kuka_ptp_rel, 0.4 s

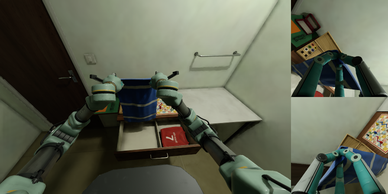R joints 51 14 -36 122 38 -118 -102, 629 -116 662, 95 0 -30, -30 0 -95, 0, tips 0 -4 147, 6 3 149, -11 8 148. L joints 55 21 -44 123 42 -118 -92, 627 121 662, 95 0 -30, 30 0 95, 2, tips 0 4 147, 8 -8 147, -10 -6 147. Torso joints 494. Base. Head -5 40. Camera 112 -8 957, 76 -7 -65, -9 -100 0

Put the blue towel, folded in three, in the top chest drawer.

R: GRIP(55.1)
L: GRIP(48.5)
